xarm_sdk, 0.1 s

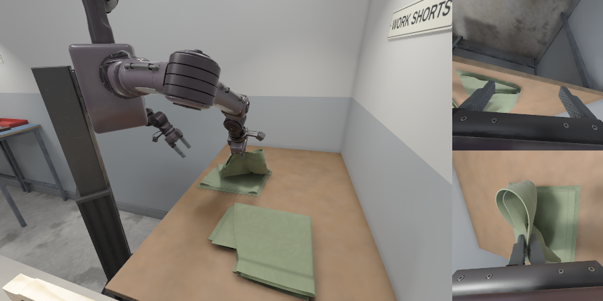R 454 -243 159, 39 33 -86, -66 -55 -51, 8. L 322 89 96, 47 -33 -82, 57 82 0, 110. Base. Camera -13 -900 538, 46 79 -40, 85 -52 -4
right.set_servo_cartesian([454.2, -243.4, 158.7, -149.3, 0.1, -49.8])
right.set_gripper_position(60)
left.set_servo_cartesian([321.9, 89.4, 95.8, -179.9, 34.9, 145.2])
left.set_gripper_position(848)
base.move(0.0, 0.0, 0.0)

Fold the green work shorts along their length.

right.set_servo_cartesian([441.8, -252.8, 151.3, -144.3, 0.2, -49.8])
right.set_gripper_position(54)
left.set_servo_cartesian([322.2, 89.5, 95.8, -179.8, 34.9, 145.3])
left.set_gripper_position(850)
base.move(-0.1, 0.0, 0.0)
